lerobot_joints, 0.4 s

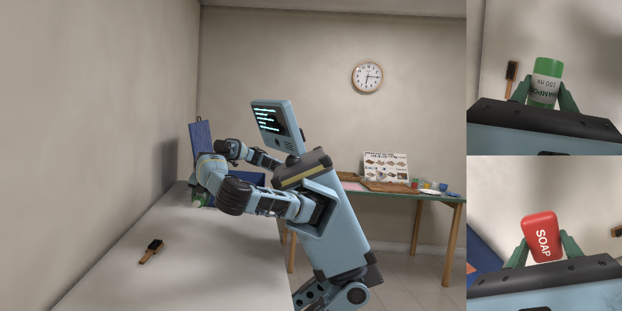R joints 131 41 -81 105 -77 104 -104, 481 -190 231, 0 0 -100, 17 98 0, 60. L joints 137 46 -89 110 105 -73 -26, 502 128 244, 19 -38 -91, -98 -1 -20, 49. Torso joints 373. Base. Camera 167 1443 662, 15 -98 -16, -98 -16 6
{"right_j1.pos": 130.8, "right_j2.pos": 41.4, "right_j3.pos": -80.9, "right_j4.pos": 105.2, "right_j5.pos": -77.1, "right_j6.pos": 103.5, "right_j7.pos": -104.0, "right_grip.pos": 54, "left_j1.pos": 137.0, "left_j2.pos": 46.0, "left_j3.pos": -89.1, "left_j4.pos": 110.2, "left_j5.pos": 105.4, "left_j6.pos": -73.3, "left_j7.pos": -26.0, "left_grip.pos": 44, "t1.pos": 372.8, "forward.pos": 0.0, "left.pos": 0.0, "turn_left.pos": 0.0}

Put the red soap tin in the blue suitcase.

{"right_j1.pos": 130.8, "right_j2.pos": 41.4, "right_j3.pos": -80.9, "right_j4.pos": 105.2, "right_j5.pos": -77.0, "right_j6.pos": 103.6, "right_j7.pos": -103.9, "right_grip.pos": 50, "left_j1.pos": 137.1, "left_j2.pos": 46.0, "left_j3.pos": -89.1, "left_j4.pos": 110.2, "left_j5.pos": 105.4, "left_j6.pos": -73.4, "left_j7.pos": -26.0, "left_grip.pos": 40, "t1.pos": 372.9, "forward.pos": -1.7, "left.pos": -58.4, "turn_left.pos": -0.1}
